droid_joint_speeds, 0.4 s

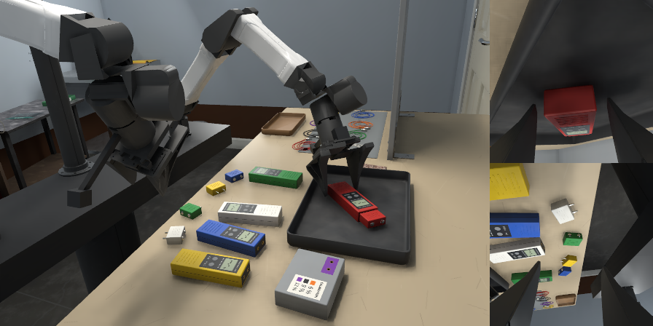R joints 17 14 96 70 54 -72, 347 -145 153, -17 56 -81, -98 -3 18, 62. L joints 6 45 83 19 66 -33, 588 194 23, 45 -46 -77, 73 69 2, 72. Camera 783 -554 429, -46 79 -40, 88 47 -8

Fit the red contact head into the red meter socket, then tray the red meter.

[0.00, 0.00, 0.00, 0.00, 0.00, 0.00, 0.17, 0.00, -0.06, -0.03, 0.15, 0.00, 0.00, 0.05]
